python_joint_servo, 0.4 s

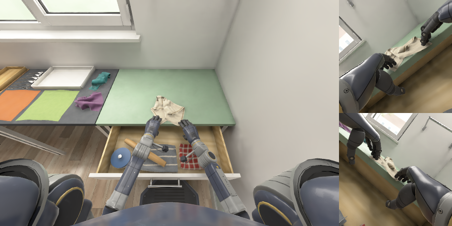R joints -20 -23 5 97 -54 9 54, 435 -81 782, 61 25 -75, 69 28 66, 76, tips 15 1 124, 21 92 125, 4 92 125, -13 93 122, -27 92 108. L joints 0 -18 -18 102 -23 -17 19, 453 69 791, 51 -11 -85, -83 18 -52, 75, tips 15 -2 125, 21 -92 126, 4 -92 125, -13 -93 122, -27 -93 108. Torso joints 575. Base. Head 0 54. Camera 103 0 1426, 58 0 -81, 0 -100 0
right.servo_j([-0.347, -0.402, 0.085, 1.686, -0.943, 0.151, 0.948])
right.gripper.move(0.076)
right.move_thumb(0.015, 0.001, 0.124)
right.move_index(0.021, 0.092, 0.125)
right.move_middle(0.004, 0.092, 0.125)
right.move_ring(-0.013, 0.093, 0.122)
right.move_little(-0.027, 0.092, 0.108)
left.servo_j([0.004, -0.315, -0.315, 1.776, -0.399, -0.292, 0.326])
left.gripper.move(0.075)
left.move_thumb(0.015, -0.002, 0.125)
left.move_index(0.021, -0.092, 0.126)
left.move_middle(0.004, -0.092, 0.125)
left.move_ring(-0.013, -0.093, 0.122)
left.move_little(-0.027, -0.093, 0.108)
torso.move(0.575)
base.move(0.000, 0.000, 0.000)
head.move(0.000, 0.948)

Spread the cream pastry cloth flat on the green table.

right.servo_j([-0.372, -0.399, 0.097, 1.676, -0.950, 0.132, 0.962])
right.gripper.move(0.061)
right.move_index(0.020, 0.085, 0.126)
right.move_middle(0.004, 0.089, 0.125)
right.move_ring(-0.013, 0.094, 0.122)
right.move_little(-0.028, 0.094, 0.107)
left.servo_j([0.012, -0.316, -0.319, 1.763, -0.406, -0.277, 0.331])
left.gripper.move(0.076)
left.move_index(0.021, -0.092, 0.125)
left.move_middle(0.004, -0.093, 0.125)
left.move_little(-0.028, -0.094, 0.108)
